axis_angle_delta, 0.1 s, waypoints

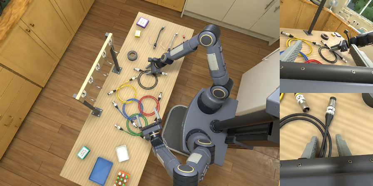R 550 -227 16, 52 23 -82, 41 -91 0, 42. L 435 112 197, 65 -75 -7, -67 -62 41, 110. Base. Camera 403 282 1222, 11 -26 -96, -93 -37 -1

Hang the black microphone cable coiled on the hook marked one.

right position: 0.0 0.0 0.0; rotation: -0.20 -0.08 0.98 0.4
left position: 0.0 -0.1 0.0; rotation: -0.03 -1.00 -0.07 0.1
base: 0.1 -0.1 0.0
